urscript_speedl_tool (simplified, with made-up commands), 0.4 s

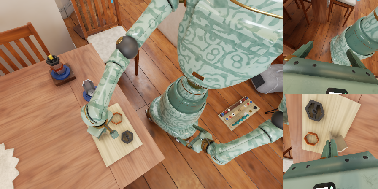R -135 707 195, 0 100 0, -47 0 -88, 3. L 300 843 220, -45 64 62, 81 0 59, 110. Base. Camera 1544, 5 88 48, 100 -5 0

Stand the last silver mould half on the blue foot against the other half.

right: speedl(in_tool([-0.011, -0.009, -0.060, 0.00, 0.00, -0.33]), a=5)
right: rq_move(255)
left: speedl(in_tool([0.000, 0.000, 0.000, 0.00, 0.00, 0.00]), a=5)
left: rq_move(0)
set_base([0.000, 0.000, 0.000])
